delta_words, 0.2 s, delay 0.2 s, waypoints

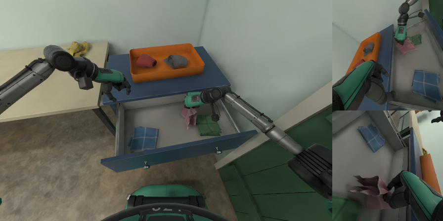R 136 546 415, 11 92 38, -99 8 9, 0, tips 15 39 123, 16 55 124, 7 45 63, -10 43 56, -22 42 51. L -185 373 344, -2 100 -1, -77 -2 -63, 28, tips 15 -17 124, 15 -77 126, 6 -44 74, -10 -40 66, -21 -39 59. Base. Head 0 45. Camera 1254, 0 81 58, 100 0 0

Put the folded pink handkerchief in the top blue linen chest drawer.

R left 5 down 10 ccw 2t501508497i501492497m500501500r500499501l500500500 L right 0 close 1t500499500i500500500m500500500r500500500l500500500 B500500500
